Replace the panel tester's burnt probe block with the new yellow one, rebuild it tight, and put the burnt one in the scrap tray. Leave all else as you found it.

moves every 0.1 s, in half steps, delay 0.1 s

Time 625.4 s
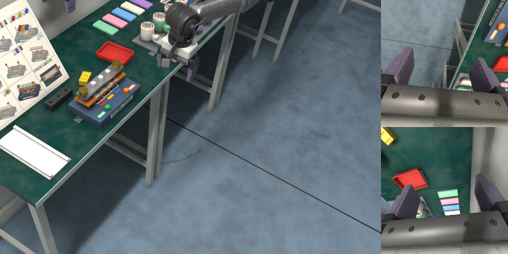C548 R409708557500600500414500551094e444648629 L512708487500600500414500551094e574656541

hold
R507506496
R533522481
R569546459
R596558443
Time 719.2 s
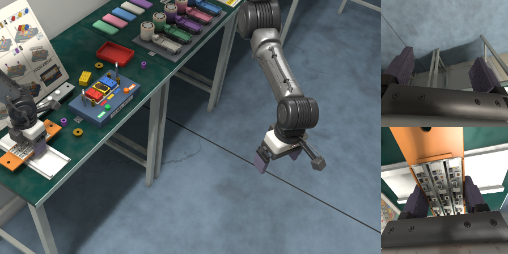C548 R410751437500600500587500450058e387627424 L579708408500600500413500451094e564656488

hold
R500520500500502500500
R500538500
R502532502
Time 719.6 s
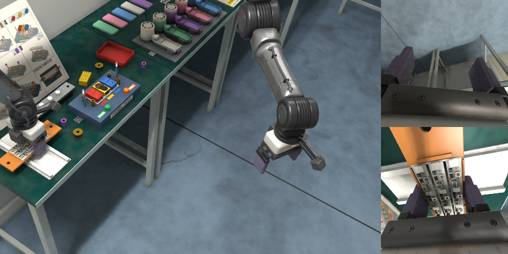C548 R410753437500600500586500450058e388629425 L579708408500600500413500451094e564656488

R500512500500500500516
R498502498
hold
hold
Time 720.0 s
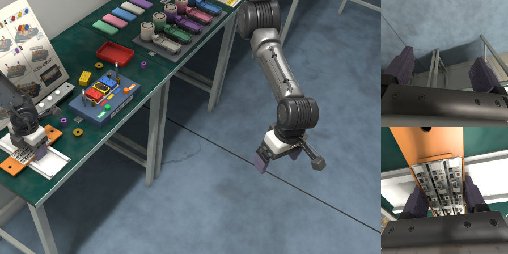C548 R410757437500600500586500449061e390632426 L579708408500600500413500451094e564656488

hold
hold
hold
hold
R500470500
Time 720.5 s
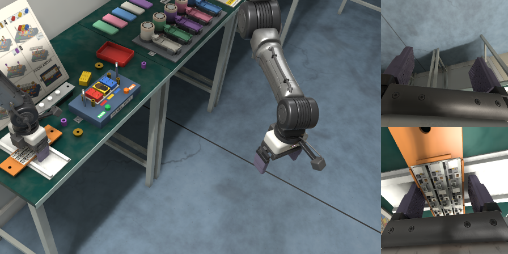C548 R410757437500600500586500449074e390632426 L579708408500600500413500451094e564656488

R503440503500500500494
R516422525
R538418555
R554426582e480478502
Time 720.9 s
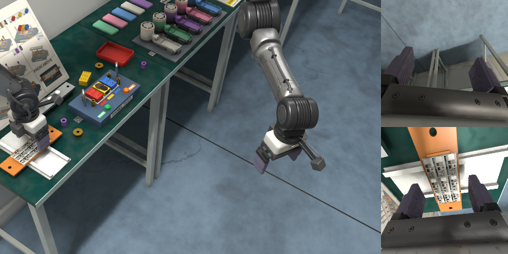C548 R413744441500600500586500449071e385625424 L579708408500600500413500451094e564656488

R561438593
R566446598
R567454602
R569462602
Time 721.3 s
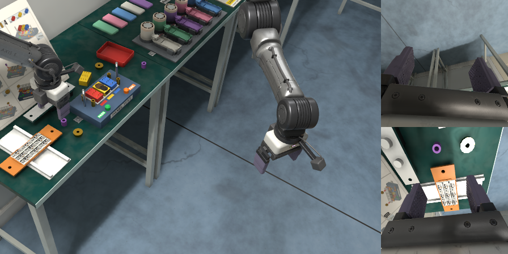C548 R424732458500600500586500449068e382623426 L579708408500600500413500451094e564656488

R571470603
R572482605
R570498606
R566524598e560576561
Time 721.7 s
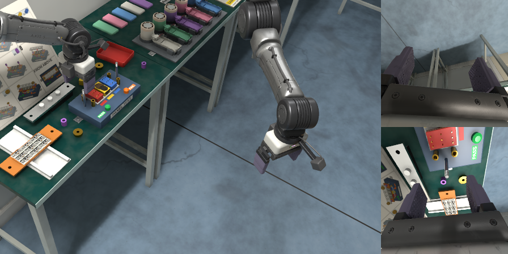C548 R439725480500600500586500449068e387635435 L579708408500600500413500451094e564656488

R560550587
R541566557
R518564529
R504540507
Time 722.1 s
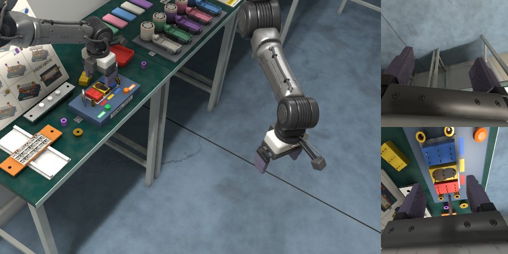C548 R452737499500600500586500450068e400650448 L579708408500600500413500451094e564656488

hold
hold
hold
hold
hold
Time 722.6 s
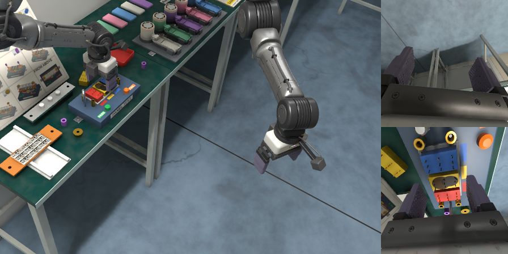C548 R452740499500600500586500449068e402652450 L579708408500600500413500451094e564656488

R498500498
hold
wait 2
R500516500
R500532500
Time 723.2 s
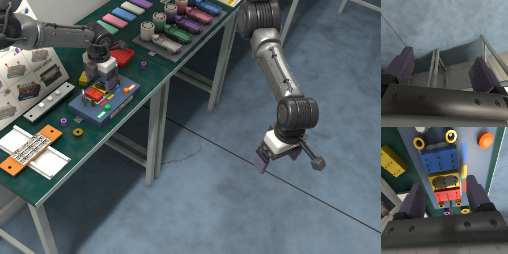C548 R452740499500600500586500449068e402651450 L579708408500600500413500451094e564656488

R502536502
R500530500500500500472
R498518500
hold
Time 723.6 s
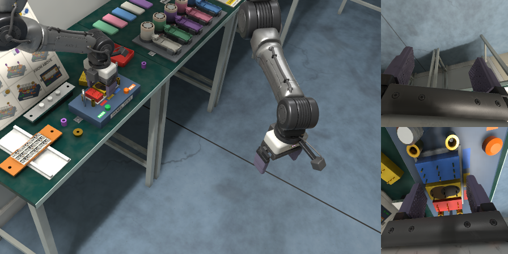C548 R452747499500600500586500449068e404653452 L579708408500600500413500451094e564656488

hold
hold
hold
hold
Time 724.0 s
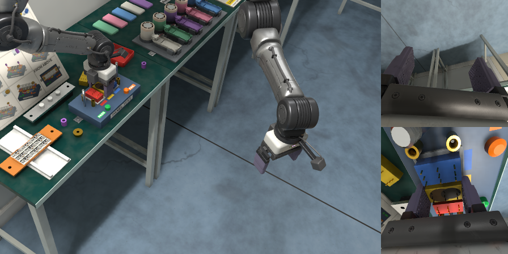C548 R452747499500600500586500449051e405654452 L579708408500600500413500451094e564656488

hold
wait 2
R500466500
R500430502500498500500
R500408510500494500500e473480479
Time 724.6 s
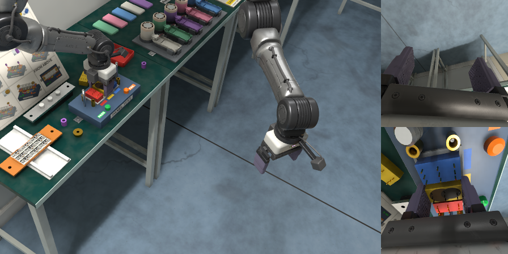C548 R452745499500600500586500449051e403653451 L579708408500600500413500451094e564656488

R502404528500488500500
R506422564500484500500
R507452601500482500500
R510490621500482500500
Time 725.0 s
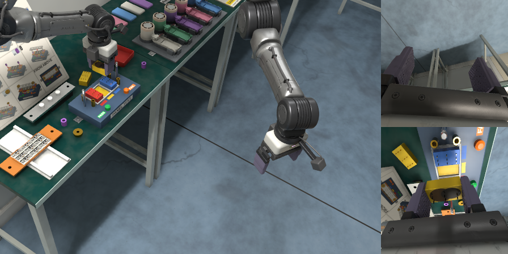C548 R452726506500600500590500456051e399650451 L579708408500600500413500451094e564656488

R510522623500482500500
R507544619500484500500e556532588
R508554615500486500500
R509564610500484500500
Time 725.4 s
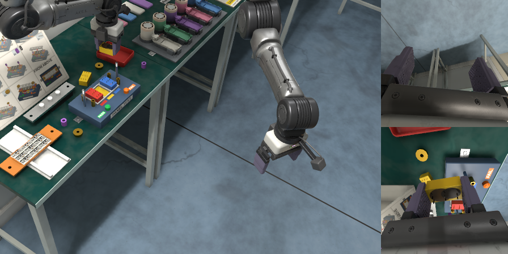C548 R454729532500600500595500469051e408657469 L579708408500600500413500451094e564656488

R508568603502484502500
R505562583502482502500
R504552556500482500500
R500530527
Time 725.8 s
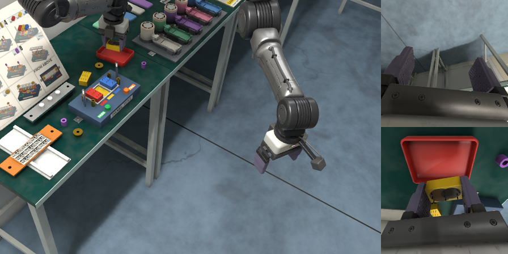C548 R456743554500600500598500481051e422660489 L579708408500600500413500451094e564656488

hold
R500500498
hold
hold
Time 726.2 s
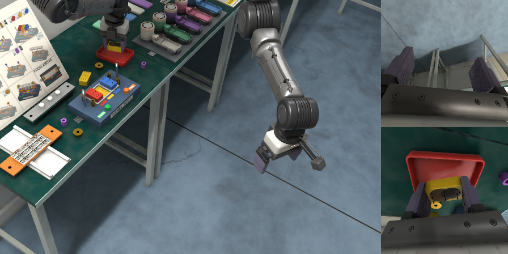C548 R456747557500600500599500485051e425660493 L579708408500600500413500451094e564656488

hold
R498516500
R498532502500502500500
R500536502
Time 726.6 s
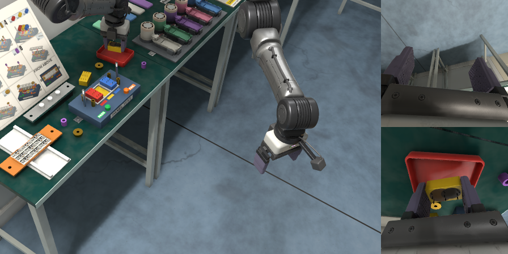C548 R456747557500600500599500485051e426660494 L579708408500600500413500451094e564656488

R500530500
R500520500
R500510500502502500511
R500502500
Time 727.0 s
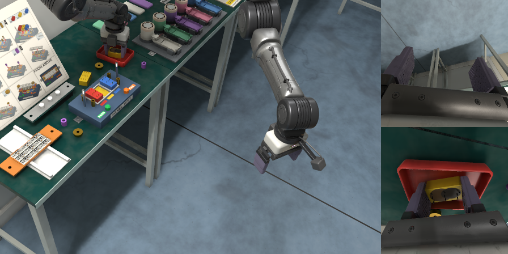C548 R456755557500600500599500484051e430660497 L579708408500600500413500451094e564656488

R500500498500500500500
hold
hold
hold
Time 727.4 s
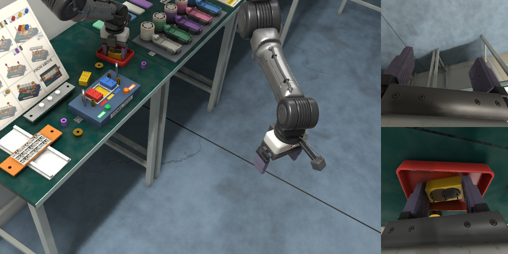C548 R456755557500600500599500484061e430660497 L579708408500600500413500451094e564656488

hold
hold
R500470500
R497442497500492500506e470504464
R482440473500452500500
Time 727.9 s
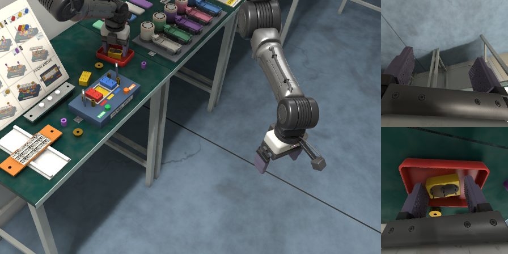C548 R456751557500600500599500484062e428660496 L579708408500600500413500451094e564656488

R467454444498412500500
R450472410498396500500
R436488391500396500500e469500374
R432502382500398502500e447484387
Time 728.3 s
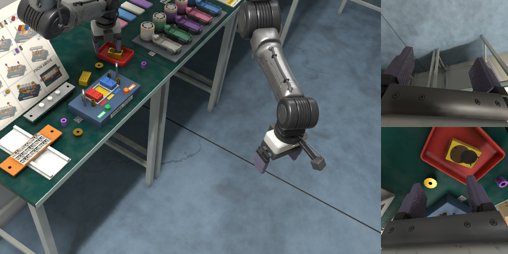C548 R448742544500600500590500544068e423662477 L579708408500600500413500451094e564656488

R433510386500398502500e439472405
R445520407500396500500e454474430
R463524432500400498500e475484452
R482516465500436498500e493494475
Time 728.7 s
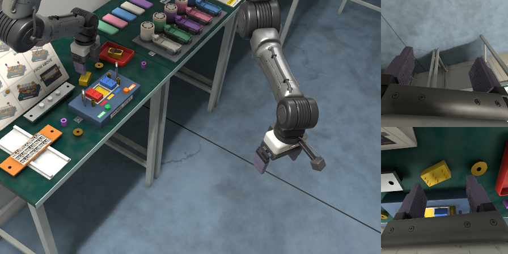C548 R435745522500600500533500594068e412658456 L579708408500600500413500451094e564656488

hold
hold
hold
R500522500
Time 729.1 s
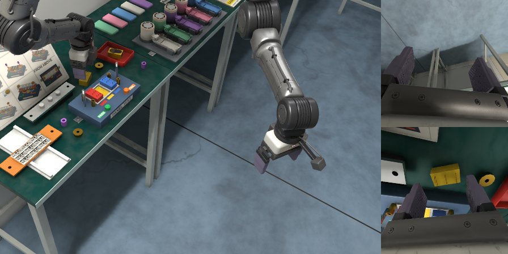C548 R434746519500600500515500599068e411657453 L579708408500600500413500451094e564656488

R500544500
R502548500
R500538500500500500472
R498522500
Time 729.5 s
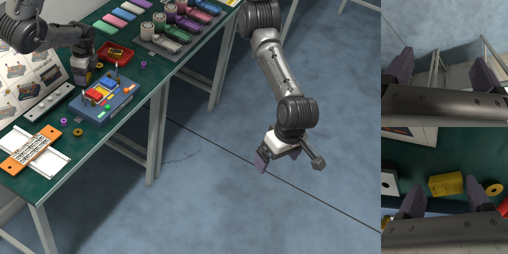C548 R434754519500600500515500599068e414658456 L579708408500600500413500451094e564656488

hold
hold
hold
hold
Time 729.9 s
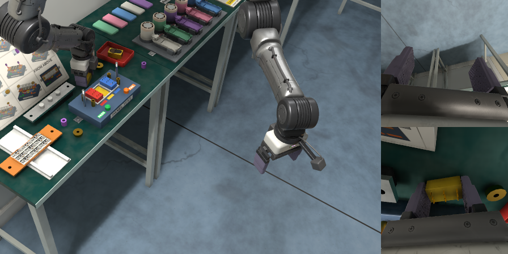C548 R434756519500600500515500599052e415659458 L579708408500600500413500451094e564656488

hold
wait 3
R500490500
R502476498500506500500
R507454492500542502500
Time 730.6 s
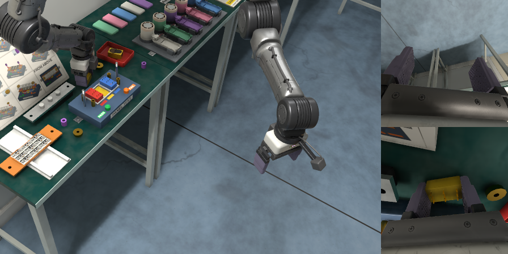C548 R434755519500600500515500599051e414659457 L579708408500600500413500451094e564656488

R515436484500580502500
R525430472500600500500
R536438459498604498500
R547450451498604500500
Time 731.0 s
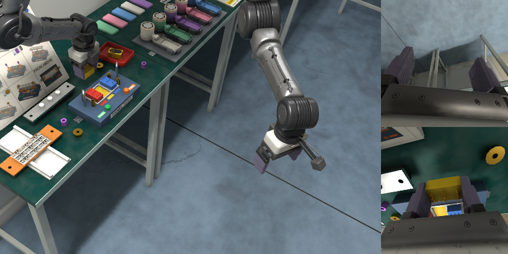C548 R437743515499600501561500580051e403654454 L579708408500600500413500451094e564656488

R550464448500606500500e467480501
R546480449500606498500e477486507
R541496454500604500500
R530516467500602500500
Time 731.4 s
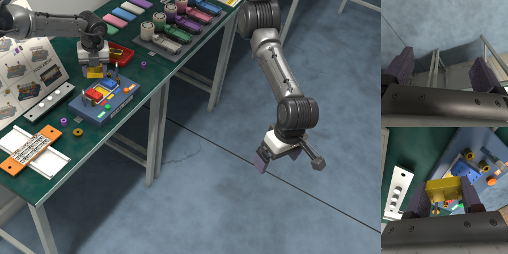C548 R446735506500600501597500522051e396649455 L579708408500600500413500451094e564656488

R520532479498594500500
R510532492500560500500
R503520497
R500510498
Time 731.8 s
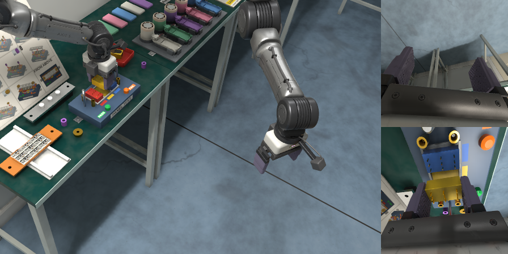C548 R452739499500600500588500453051e394649462 L579708408500600500413500451094e564656488

hold
R500500502500500500500
hold
hold
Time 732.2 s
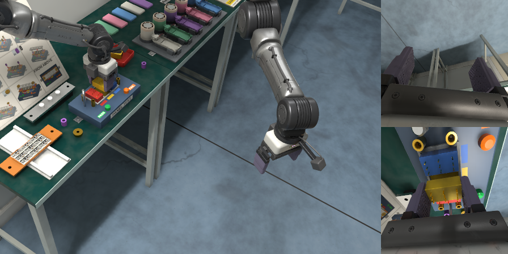C548 R452741499500600501586500450051e395649463 L579708408500600500413500451094e564656488

R500502498
R500506498
R500510498
R500510500
R500510500
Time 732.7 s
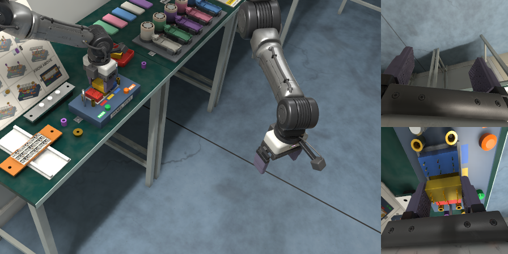C548 R452742499500600500586500450051e395650463 L579708408500600500413500451094e564656488

R500510500
R500512500
R500512500
R500510500
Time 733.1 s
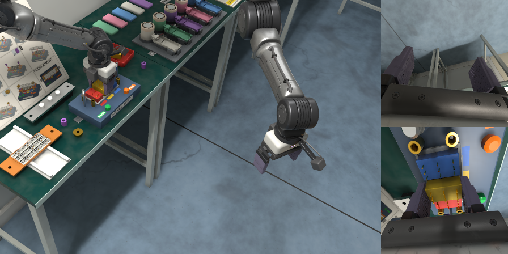C548 R452745499500600501586500450051e396650463 L579708408500600500413500451094e564656488

R500510500
R500508500
hold
hold
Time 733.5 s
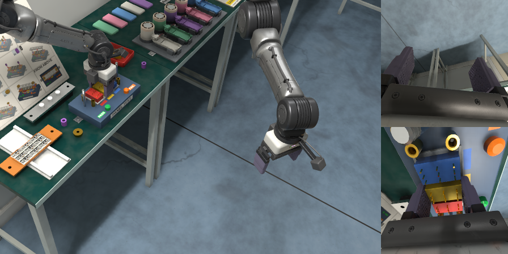C548 R452747499500600501586500450051e397651464 L579708408500600500413500451094e564656488

R500500500500500500517
hold
hold
hold
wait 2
